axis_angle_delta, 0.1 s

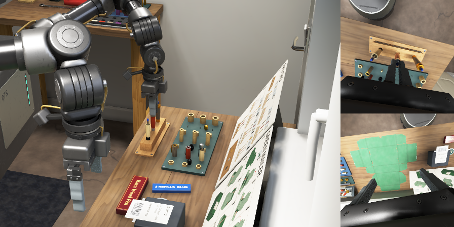R 455 -427 382, 0 0 -100, 0 100 0, 110. L 449 336 115, 1 0 -100, 11 99 0, 9. Base. Camera 726 -1231 1022, -12 86 -50, 99 14 1

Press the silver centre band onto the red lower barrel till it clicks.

right position: 0.3 0.2 0.0; rotation: -0.63 0.76 -0.12 0.2
left position: 0.0 0.1 -0.2; rotation: -0.22 0.97 0.04 0.3; gripper: 0.0
base: 0.0 0.0 0.0
